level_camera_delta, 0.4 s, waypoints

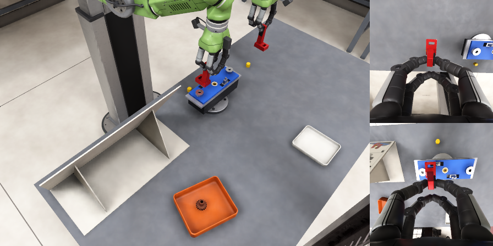R 87 613 682, -1 100 -1, 71 1 70, 9, tips 18 -11 145, 18 14 145, -18 6 145, -18 -3 145. L 272 608 907, 0 100 0, -70 1 -71, 9, tips 18 11 145, 18 -14 146, -18 -4 145, -18 4 145. Base. Camera 828, 0 80 60, 100 -1 0

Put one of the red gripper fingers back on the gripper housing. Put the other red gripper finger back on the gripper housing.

R516511516499500501491t500533479i500455467m500456462r500542462 L500499501500498501491t500468479i499547464m500543463r500457463 B500500500
